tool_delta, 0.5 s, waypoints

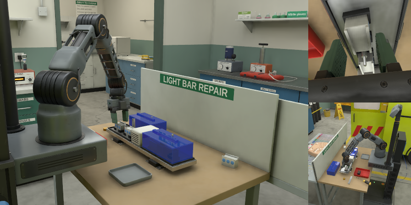R -157 423 1388, 9 99 -12, 81 0 58, 48. Base. Camera 513, 0 23 97, 100 -2 0

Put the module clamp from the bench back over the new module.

R575450495501509500488 B500500500
